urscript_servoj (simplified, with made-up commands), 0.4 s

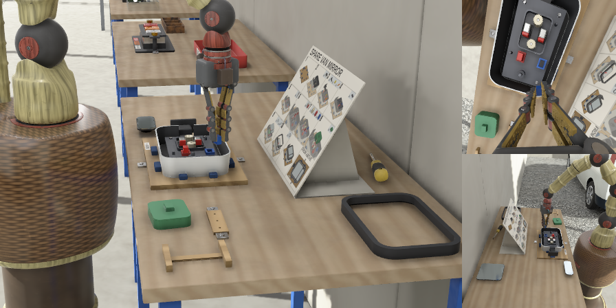R joints 49 -1 36 105 0 39 44, 335 -345 112, 0 0 -100, 100 -3 0, 11. Torso joints 229. Base. Camera -539 -1807 658, 50 80 -33, 85 -53 1
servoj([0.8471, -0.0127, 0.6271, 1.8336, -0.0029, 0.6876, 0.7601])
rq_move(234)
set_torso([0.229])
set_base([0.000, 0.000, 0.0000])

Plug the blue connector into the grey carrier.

servoj([0.7489, -0.0652, 0.6589, 1.9145, 0.0155, 0.6328, 1.1906])
rq_move(255)
set_base([0.000, 0.000, 0.0001])
